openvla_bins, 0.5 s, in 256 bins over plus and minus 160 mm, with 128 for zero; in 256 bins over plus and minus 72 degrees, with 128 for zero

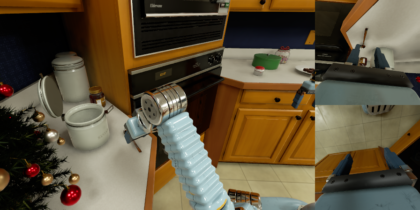R 742 1 805, 0 86 51, -100 -1 0, 94. L -69 96 510, -37 44 82, -82 26 -51, 44. Camera 1335, 0 -86 -51

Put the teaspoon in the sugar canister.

128 128 128 128 128 128 255 133 134 130 127 132 128 119
